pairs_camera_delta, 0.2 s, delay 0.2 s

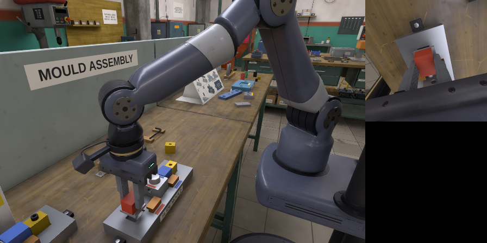R -111 169 467, -1 91 41, -90 -19 39, 29. Base. Camera 423, 1 -91 -41

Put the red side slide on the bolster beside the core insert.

position x=+0 y=+16 z=+7 rotation rx=+0.1 ry=-0.4 rz=-0.3 grip=-29 | base forward=+0 left=+0 turn_left=+0.0
